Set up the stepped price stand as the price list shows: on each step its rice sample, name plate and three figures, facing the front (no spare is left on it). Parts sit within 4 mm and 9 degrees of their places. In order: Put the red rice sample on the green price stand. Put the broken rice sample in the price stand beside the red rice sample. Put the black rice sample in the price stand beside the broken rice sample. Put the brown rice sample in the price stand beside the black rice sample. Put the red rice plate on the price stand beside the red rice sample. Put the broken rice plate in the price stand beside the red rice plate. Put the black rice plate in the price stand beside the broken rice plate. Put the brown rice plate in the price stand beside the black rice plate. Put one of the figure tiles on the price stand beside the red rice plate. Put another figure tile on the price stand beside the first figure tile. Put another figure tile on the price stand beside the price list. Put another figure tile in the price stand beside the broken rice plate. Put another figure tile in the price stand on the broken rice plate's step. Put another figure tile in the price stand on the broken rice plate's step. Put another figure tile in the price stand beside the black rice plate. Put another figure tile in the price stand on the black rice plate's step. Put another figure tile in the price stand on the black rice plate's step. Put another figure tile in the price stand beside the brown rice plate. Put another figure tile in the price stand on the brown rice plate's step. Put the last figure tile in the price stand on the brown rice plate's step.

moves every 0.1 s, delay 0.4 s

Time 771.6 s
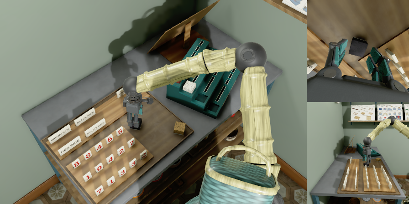C553 R475819467500600500478500402066e587708451

R501505499
R501502498
hold
R500500499500499500460
R500500499500500500460
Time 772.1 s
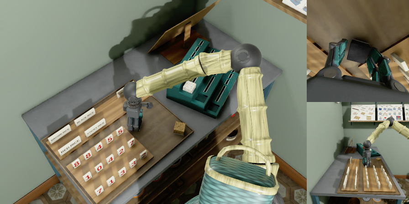C553 R475827467500600500478500402066e585711453

R500500499500500500460
R500500499500500500460
R500500499500500500490
R501500499500500500490
R501500499500500500490
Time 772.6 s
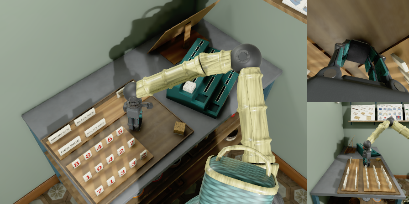C553 R475827467500600500478500402049e585711453

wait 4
R500494499
R502487499
R508479502
R516474505e509504503
R528475510500502500500e519505503
R538479514500504499500e527506503
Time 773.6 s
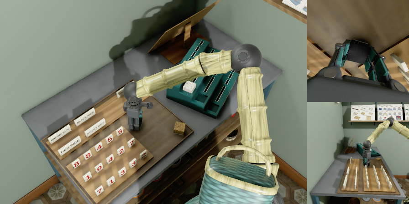C553 R475825467500600500478500402049e586710453

R543479516500505500500e531507503
R545478516500505500500e532506501
R546478516500505499500e531507500
R548478517500506499500e530508499
R548477518500506499500e530508498
